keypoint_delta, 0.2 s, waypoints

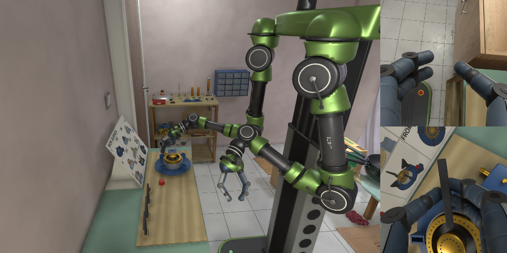R -155 658 1222, -61 78 17, 63 34 70, 2, tips 0 -8 144, 12 11 147, -12 11 146. L 164 553 632, 6 74 -67, -100 0 -10, 26, tips 0 22 145, 12 -21 146, -12 -21 146. Base. Camera 784, 0 40 91, 100 0 0

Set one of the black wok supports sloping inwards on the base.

R499503501506504506501500499t500523487i500479490m500481491 L500500500496500499505500500t500500500i500500500m500500500 B500500500
